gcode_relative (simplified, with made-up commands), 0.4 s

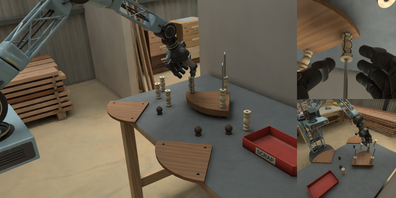R 1003 134 176, 49 7 -87, -14 99 0, 42, tips 0 -34 175, 30 31 178, 0 31 178, -30 31 178. Base. Camera 31 -1014 684, 49 78 -39, 82 -57 -10

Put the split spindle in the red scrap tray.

G91 G1 X14.2 Y1.3 Z-24.7
